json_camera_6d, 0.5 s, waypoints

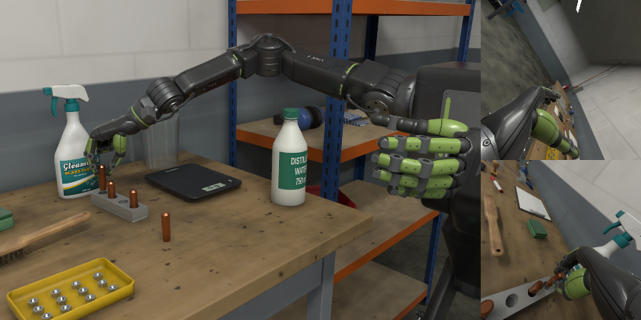R -314 21 1013, -24 93 28, -97 -21 -13, 9, tips 15 35 124, 24 58 125, 6 58 125, -10 43 56, -22 42 51. L 166 -31 515, -97 -21 15, 22 -34 91, 96, tips 15 12 123, 21 -106 124, 4 -106 125, -13 -107 122, -28 -104 102. Camera 414, 0 -95 -30
{"right": {"position": [-0.314, 0.021, 1.013], "rotation": [0.065, 0.299, -0.952, -0.970, -0.206, -0.131], "gripper": 0.009, "thumb": [0.015, 0.035, 0.124], "index": [0.024, 0.058, 0.125], "middle": [0.006, 0.058, 0.125], "ring": [-0.010, 0.043, 0.056], "little": [-0.022, 0.042, 0.051]}, "left": {"position": [0.166, -0.031, 0.515], "rotation": [0.143, -0.916, -0.376, 0.218, -0.341, 0.914], "gripper": 0.096, "thumb": [0.015, 0.012, 0.123], "index": [0.021, -0.106, 0.124], "middle": [0.004, -0.106, 0.125], "ring": [-0.013, -0.107, 0.122], "little": [-0.028, -0.104, 0.102]}}

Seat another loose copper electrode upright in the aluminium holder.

{"right": {"position": [-0.315, 0.040, 1.020], "rotation": [0.064, 0.298, -0.952, -0.970, -0.207, -0.130], "gripper": 0.000, "thumb": [0.015, 0.050, 0.119], "index": [0.023, 0.051, 0.123], "middle": [0.006, 0.052, 0.123], "ring": [-0.010, 0.043, 0.055], "little": [-0.021, 0.041, 0.052]}, "left": {"position": [0.166, -0.031, 0.515], "rotation": [0.144, -0.915, -0.376, 0.218, -0.341, 0.914], "gripper": 0.096, "thumb": [0.015, 0.012, 0.123], "index": [0.021, -0.106, 0.124], "middle": [0.004, -0.106, 0.125], "ring": [-0.013, -0.107, 0.122], "little": [-0.028, -0.104, 0.102]}}
